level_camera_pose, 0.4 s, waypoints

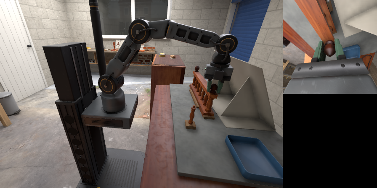R 325 237 535, 1 100 -1, 93 -2 -37, 29. Base. Camera 398, 0 44 90, 100 0 0
R581559384501600499593498463029 B500500500

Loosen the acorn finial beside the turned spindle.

R581559384501600500597499526000
